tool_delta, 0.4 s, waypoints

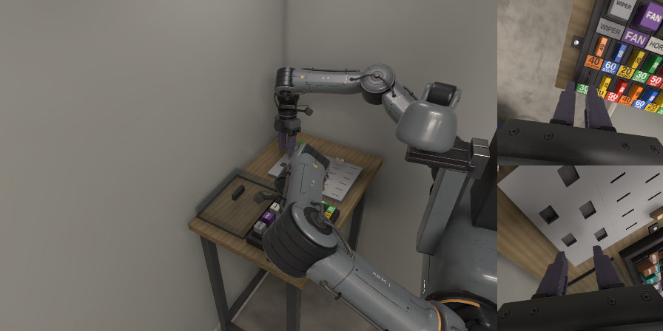R 86 852 1108, -5 97 -25, 58 -18 -80, 39. L 65 829 678, 0 100 0, 47 0 88, 19. Base. Camera 948, -4 64 77, 100 7 0

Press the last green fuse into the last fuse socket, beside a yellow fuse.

R613446500524507549500 L500500500500500500500 B500500500
